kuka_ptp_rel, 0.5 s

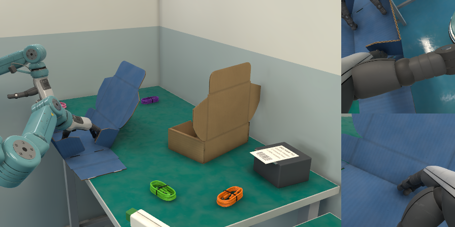R joints 61 1 -70 81 17 -62 78, 542 143 819, 2 43 -90, 99 8 6, 96, tips 15 -9 123, 21 102 125, 4 103 125. L joints 41 54 -20 102 69 -101 -36, 447 378 858, -21 37 -90, -44 79 43, 96, tips 114 12 56, 27 -142 98, 2 -153 103. Torso joints 245. Base. Camera 310 -1091 1374, 39 85 -35, 91 -42 0

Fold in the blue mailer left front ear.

R: PTP_REL {A1 -0.06, A2 0.08, A3 -0.01, A4 0.03, A5 -0.01, A6 0.05, A7 -0.01}
R: GRIP(81.8)
L: PTP_REL {A1 8.31, A2 -4.58, A3 -10.68, A4 -2.37, A5 -1.38, A6 -1.04, A7 -4.41}
L: SET_thumb({thumb_x 5.7, thumb_y -8.6, thumb_z -17.7})
L: SET_index({index_x 1.4, index_y -4.4, index_z -5.4})
L: SET_middle({middle_x 0.2, middle_y 3.5, middle_z 3.9})
